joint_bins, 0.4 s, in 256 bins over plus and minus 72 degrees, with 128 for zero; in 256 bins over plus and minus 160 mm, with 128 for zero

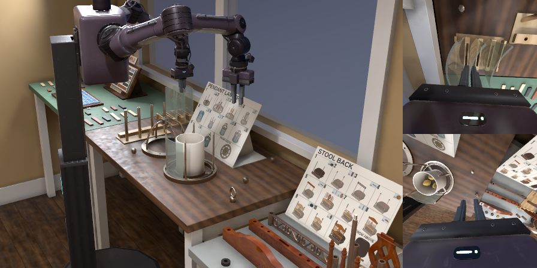R joints 128 52 -132 97 -77 21 86, 500 -332 368, 0 0 -100, 68 -73 0, 18. L joints 95 57 -128 69 -58 14 -152, 505 478 165, 0 0 -100, -97 -22 0, 5. Torso joints 928. Base. Camera -182 -2046 990, 28 88 -38, 95 -30 0

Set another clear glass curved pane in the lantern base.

128 128 128 128 128 128 128 41 149 135 130 138 106 127 126 0 128 128 128 128
